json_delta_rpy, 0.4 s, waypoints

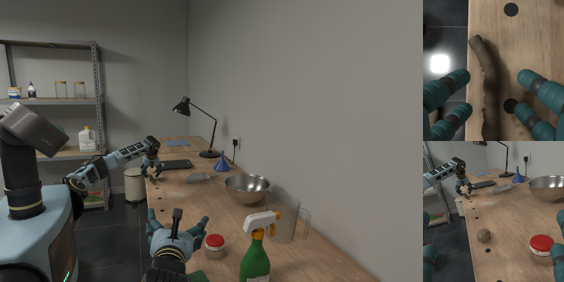R 376 -66 217, 26 96 -7, 95 -26 -15, 112, tips 19 -66 131, 19 66 131, -19 66 131, -19 -66 131. L 364 774 37, -1 45 -89, 100 0 -1, 42, tips 19 29 131, 19 -29 131, -19 -29 131, -19 29 131. Camera 293 -595 545, 29 93 -23, 96 -29 2

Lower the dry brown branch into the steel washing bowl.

{"right": {"position": {"x": -0.1, "y": 0.0, "z": -0.1}}, "left": {"position": {"x": 0.0, "y": 0.4, "z": -14.2}, "rotation": {"roll": -0.2, "pitch": -0.2, "yaw": -0.1}, "thumb": {"thumb_x": 0.0, "thumb_y": 0.2, "thumb_z": -0.6}, "index": {"index_x": 0.0, "index_y": 0.0, "index_z": 0.4}, "middle": {"middle_x": 0.0, "middle_y": 0.0, "middle_z": 0.4}, "ring": {"ring_x": 0.0, "ring_y": 0.0, "ring_z": 0.4}}}
